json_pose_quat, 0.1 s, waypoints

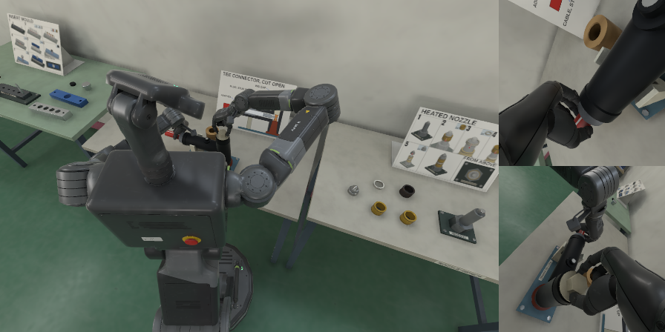R 454 -93 228, 0 -1 -100, 39 92 0, 18, tips 17 24 124, 21 69 126, 7 45 62, -10 42 56, -22 42 51. L 539 146 112, -1 46 -89, -91 36 20, 23, tips 15 -27 124, 22 -64 125, 4 -66 125, -13 -61 121, -27 -62 110. Base. Camera -331 -190 996, 61 -2 -79, 0 -100 3
{"right": {"position": [0.454, -0.093, 0.228], "rotation": [0.001, 0.200, 0.980, -0.002], "gripper": 0.018, "thumb": [0.017, 0.024, 0.124], "index": [0.021, 0.069, 0.126], "middle": [0.007, 0.045, 0.062], "ring": [-0.010, 0.042, 0.056], "little": [-0.022, 0.042, 0.051]}, "left": {"position": [0.539, 0.146, 0.112], "rotation": [0.122, -0.531, 0.814, 0.201], "gripper": 0.023, "thumb": [0.015, -0.027, 0.124], "index": [0.022, -0.064, 0.125], "middle": [0.004, -0.066, 0.125], "ring": [-0.013, -0.061, 0.121], "little": [-0.027, -0.062, 0.110]}, "base": [0.000, 0.000, 0.000]}

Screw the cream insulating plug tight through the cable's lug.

{"right": {"position": [0.451, -0.094, 0.228], "rotation": [0.001, 0.309, 0.951, -0.003], "gripper": 0.003, "thumb": [0.023, 0.055, 0.113], "index": [0.020, 0.037, 0.113], "ring": [-0.011, 0.043, 0.056]}, "left": {"rotation": [0.115, -0.529, 0.816, 0.204], "gripper": 0.009, "thumb": [0.014, -0.053, 0.115], "index": [0.021, -0.045, 0.118], "middle": [0.004, -0.059, 0.122], "ring": [-0.013, -0.058, 0.120]}, "base": [0.000, 0.000, 0.001]}
